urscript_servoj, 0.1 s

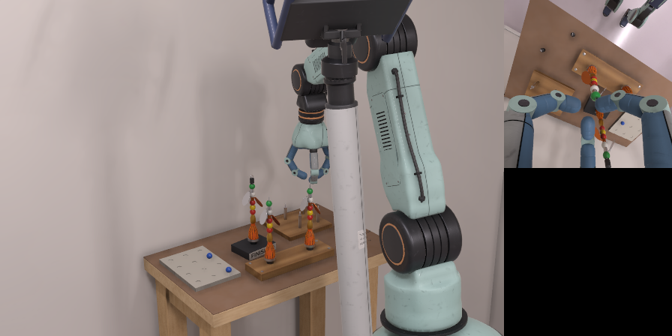R joints 13 9 105 2 59 -103, 423 -95 199, 0 0 -100, 1 100 0, 21, tips 0 -18 132, 16 9 132, -16 9 132. Torso joints 283. Base. Camera -991 1041 937, 77 -53 -36, -57 -82 -2
servoj([0.2254, 0.1595, 1.8311, 0.0342, 1.0262, -1.7989])
rq_move(217)
set_thumb([0.000, -0.018, 0.132])
set_index([0.016, 0.009, 0.132])
set_middle([-0.016, 0.009, 0.132])
set_torso([0.283])
set_base([0.000, 0.000, 0.0000])

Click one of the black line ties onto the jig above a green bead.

servoj([0.2862, 0.2103, 1.7796, 0.0427, 1.0293, -1.8633])
rq_move(218)
set_middle([-0.016, 0.008, 0.132])
